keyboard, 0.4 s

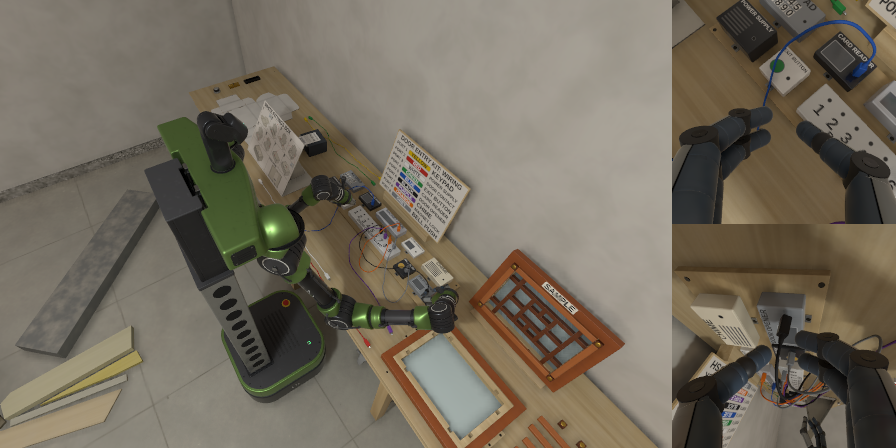R 364 1254 652, -13 79 60, -83 24 -50, 22, tips 0 -20 145, 12 18 146, -12 20 146. L 31 1207 1074, 8 84 53, 97 6 -23, 22, tips 0 20 146, 12 -19 147, -12 -19 147. Base. Camera 1360, 0 79 62, 100 0 0

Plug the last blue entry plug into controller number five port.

R> a17 r20 s6 k16 q1 l4
